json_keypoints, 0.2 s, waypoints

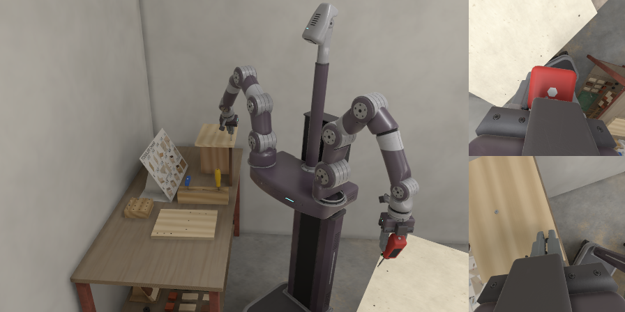R -104 -606 1094, -39 -30 -87, -61 80 0, 8. L 87 469 1079, 1 1 -100, 77 -64 0, 46. Base. Camera 1106 875 1908, -57 -69 -45, -77 64 0
{"right": {"points": [-56.6, -569.7, 1198.1, -95.3, -616.9, 1093.9, -112.4, -594.4, 1093.9]}, "left": {"points": [85.8, 468.1, 1198.6, 112.0, 448.2, 1078.5, 61.3, 490.1, 1078.6]}, "base": [0.0, 0.0, 0.000]}

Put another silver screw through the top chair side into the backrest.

{"right": {"points": [-56.4, -570.0, 1193.8, -97.5, -614.1, 1089.5, -109.8, -598.1, 1089.5]}, "left": {"points": [85.8, 468.0, 1199.5, 108.0, 451.4, 1079.5, 65.0, 486.9, 1079.6]}, "base": [0.1, 0.0, 0.000]}
